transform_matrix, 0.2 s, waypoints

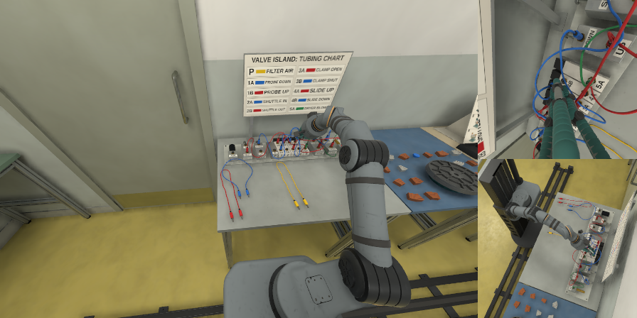R 732 -240 100, 64 1 -77, -37 -87 -33, 13. Base. Head -5 44. Camera 22 162 635, 72 -6 -69, -9 -100 0
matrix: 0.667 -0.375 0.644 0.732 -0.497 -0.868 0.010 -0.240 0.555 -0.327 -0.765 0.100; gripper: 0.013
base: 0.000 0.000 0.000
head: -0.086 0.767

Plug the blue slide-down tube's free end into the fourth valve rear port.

matrix: 0.668 -0.375 0.643 0.732 -0.490 -0.872 0.002 -0.240 0.560 -0.317 -0.766 0.090; gripper: 0.000
base: 0.000 -0.001 0.000
